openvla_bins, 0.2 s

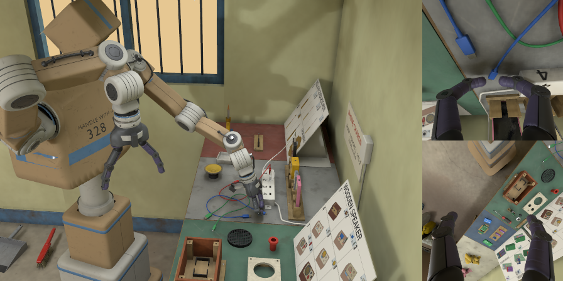R -192 89 1103, 1 88 48, 87 -24 42, 126, tips 0 -74 146, 0 74 147. L 194 267 1683, 37 84 38, 17 -47 87, 20, tips 0 18 130, 0 -18 131. Base. Camera 1854, -1 -88 -48

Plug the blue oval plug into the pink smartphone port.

128 128 128 128 128 128 255 128 128 128 128 128 128 128 134 131 127 125 126 43 128 128 128 128 128 128 128 128 128
